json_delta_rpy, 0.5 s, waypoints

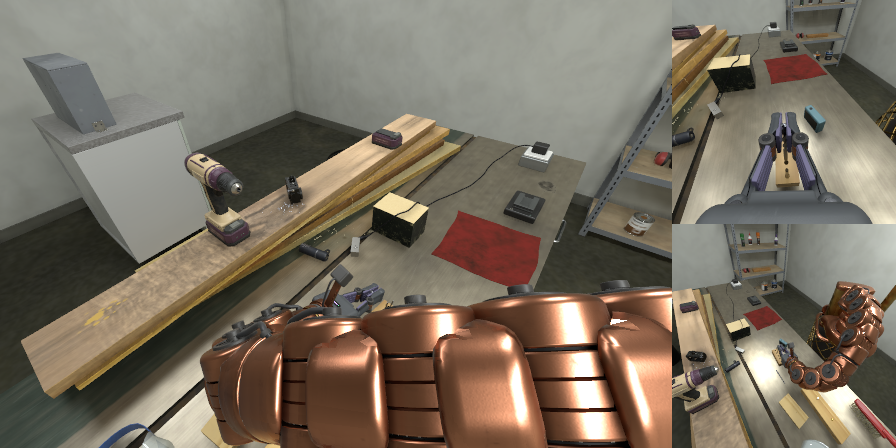R 344 -416 133, -77 -56 -31, -59 81 0, 4. Camera 443 -44 624, -6 -77 -64, -99 10 -2

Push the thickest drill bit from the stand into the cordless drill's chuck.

{"arm": {"position": {"x": 8.1, "y": -2.9, "z": 56.7}, "rotation": {"roll": -0.5, "pitch": -13.2, "yaw": -7.5}, "grip": 0.00}}
